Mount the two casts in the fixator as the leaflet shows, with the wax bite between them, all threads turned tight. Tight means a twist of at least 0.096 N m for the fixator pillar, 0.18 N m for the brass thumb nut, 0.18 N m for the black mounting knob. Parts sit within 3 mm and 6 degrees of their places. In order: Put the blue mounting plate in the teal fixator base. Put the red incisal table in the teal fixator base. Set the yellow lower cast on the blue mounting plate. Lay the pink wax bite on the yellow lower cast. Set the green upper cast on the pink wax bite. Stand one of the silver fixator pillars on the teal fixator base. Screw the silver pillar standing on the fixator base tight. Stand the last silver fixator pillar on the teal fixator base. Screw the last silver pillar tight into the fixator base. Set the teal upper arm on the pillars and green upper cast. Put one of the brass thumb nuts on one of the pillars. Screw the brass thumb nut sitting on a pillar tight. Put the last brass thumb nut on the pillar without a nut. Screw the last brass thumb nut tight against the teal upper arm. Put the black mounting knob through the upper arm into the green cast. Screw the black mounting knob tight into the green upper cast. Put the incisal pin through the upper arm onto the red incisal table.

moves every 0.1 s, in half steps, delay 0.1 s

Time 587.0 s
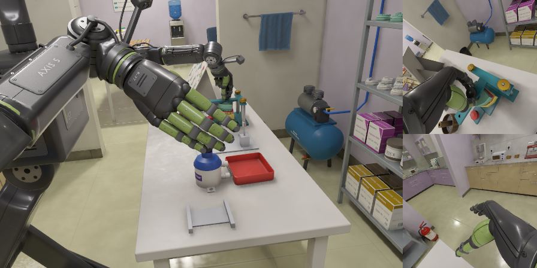C524 R497541361571564529538500408096t515488623i521606624m504606625r487607622l472604602e427538305 L514596558499600501464500407024t513473624i524436625m506433625r490457556l478458551e430549553

Lt503479494
hold
L497498500500500500500
hold
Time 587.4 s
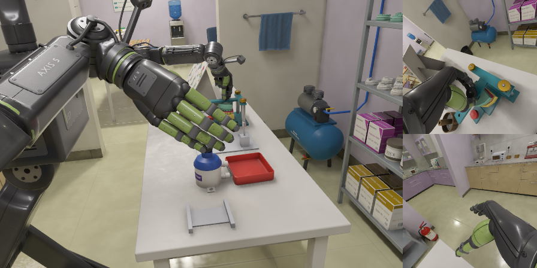C524 R497541361571564529538500408096t515488623i521606624m504606625r487607622l472604602e427538305 L514596558499600501466501406024t514473624i524436626m506433625r490457556l478458551e430549552

hold
hold
L497498500
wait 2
Lt503480494i499511497
Li499510497
Lt502491498i499505499m500505499
Lt500501500i499499500m500499500
Lt500502500i499497500m500498500
Lt500504500i499496500m500496500
Lt500511500i500488500m500489500r500501502l500501502
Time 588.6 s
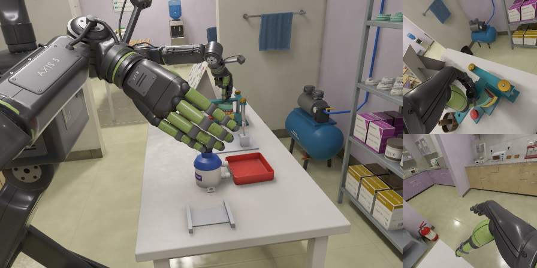C524 R497541362571564529538500408096t515488623i521606624m504606625r487607622l472604602e427538305 L514596558499600501466501406027t514475624i524434626m506431626r490457556l478458551e431549552

Lt500522499i500476499m500478499r500501504l500501503
Lt500522500i500476500m500479500r500503504l501502506
Li500485500r500501506l501501504
Li500495500m500495500r500500504l500500503
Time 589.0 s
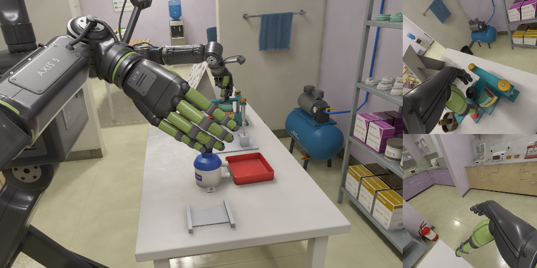C524 R497541362571564529538500408096t515488623i521606624m504606625r487607622l472604602e427538305 L514596558498600501466500406068t514494624i524411626m507411625r490459559l478460554e431549552

Lr500499503l500500502
Lr500500502
Lt501499500r500500502l501500501
L497498503499494498500l501500501
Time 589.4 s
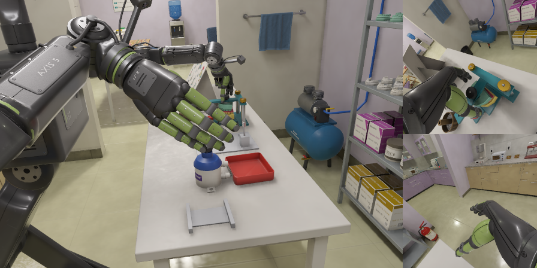C524 R497541362571564529538500408096t515488623i521606624m504606625r487607622l472604602e427538305 L514596558499600501466500406080t514501624i524406626m507406626r490459564l478460558e431549552

L495496504499484498500r500501501
L494496502499480498500r500501501l500501501
L496496501499478498500
L497498500500478500500
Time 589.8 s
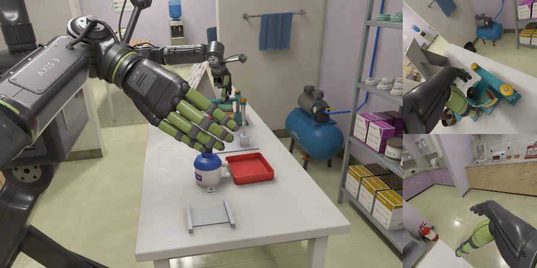C524 R497541362571564529538500408096t515488623i521606624m504606625r487607622l472604602e427538305 L513596558500600500477500403078t515500624i524406626m507406626r490460566l478461559e432549551

L497498500500480500500
L496496501500480500500
L497496500500480500500
L497496500500480500500
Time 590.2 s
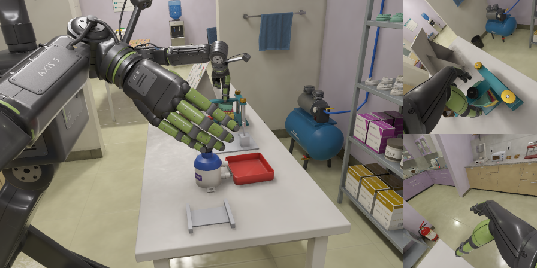C524 R497541362571564529538500408096t515488623i521606624m504606625r487607622l472604602e427538305 L513596558500600500493500400078t515500624i524406626m507406626r490460566l478461559e435549549

L497496500500480500500
L497496500500484500500
L497498500
hold
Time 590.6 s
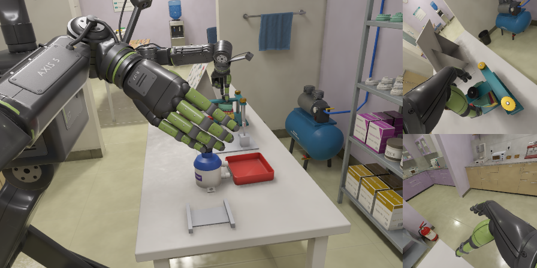C524 R497541362571564529538500408096t515488623i521606624m504606625r487607622l472604602e427538305 L513595558500600500506500400078t515500624i524406626m507406626r490460566l478461559e438549546

hold
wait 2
L499514498
L499530498500502500500
L500538500
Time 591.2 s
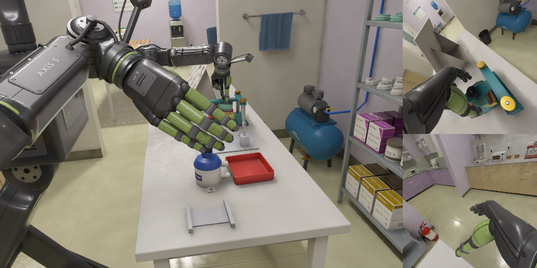C524 R497541361571564529538500408096t515488623i521606624m504606625r487607622l472604602e427538305 L513598558500600500506500400078t515500624i524406626m507406626r490460566l478461559e438550546

L500534500
L497520500
L497504500
hold
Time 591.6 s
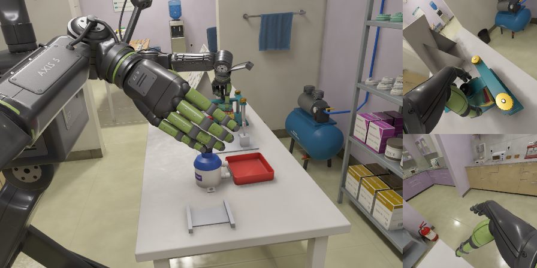C524 R497541362571564529538500408096t515488623i521606624m504606625r487607622l472604602e427538305 L513604558500600500505500400078t515500624i524406626m507406626r490460566l478461559e438553545

hold
Lt500495500i500504500m500505500
hold
Lt500495500m500505500
Lt500496500i500504500m500505500
